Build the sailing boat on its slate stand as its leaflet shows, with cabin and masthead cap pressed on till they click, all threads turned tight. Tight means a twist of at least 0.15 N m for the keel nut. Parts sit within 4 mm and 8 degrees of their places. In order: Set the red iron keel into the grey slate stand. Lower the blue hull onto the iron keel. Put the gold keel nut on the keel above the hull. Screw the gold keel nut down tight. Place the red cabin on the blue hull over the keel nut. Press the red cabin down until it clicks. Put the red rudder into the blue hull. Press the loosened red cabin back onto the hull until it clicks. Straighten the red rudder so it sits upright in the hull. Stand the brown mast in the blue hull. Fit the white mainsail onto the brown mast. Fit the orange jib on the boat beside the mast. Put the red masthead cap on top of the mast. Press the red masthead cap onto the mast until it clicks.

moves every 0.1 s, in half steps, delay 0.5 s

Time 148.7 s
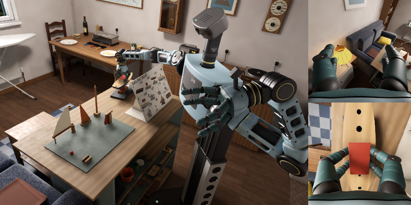C532 R458694641506598520594502465037t518473630i519527630m481526630r481473630e518624593 L536575364407533486484498599112t519566631i519434631m481434631r481566631e630620374

hold
R497522501
R497512501
R497502501
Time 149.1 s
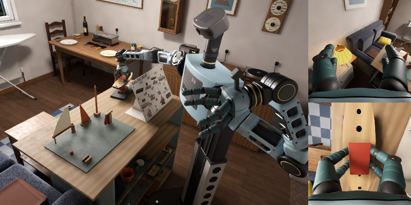C532 R458694641505598520594502466037t518474630i519527630m481526630r481473630e518624593 L537575364406532486484498599112t519566631i519434631m481434631r481566631e630620374

R498494499
R500492500
L500500500
R503494499
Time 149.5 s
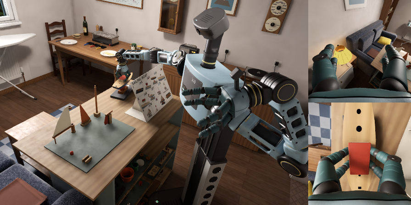C532 R458694641505598519594502466037t518474630i519527630m481526630r481473630e518624593 L536575364407532486484498599112t519566631i519434631m481434631r481566631e630620374

hold
hold
hold
hold
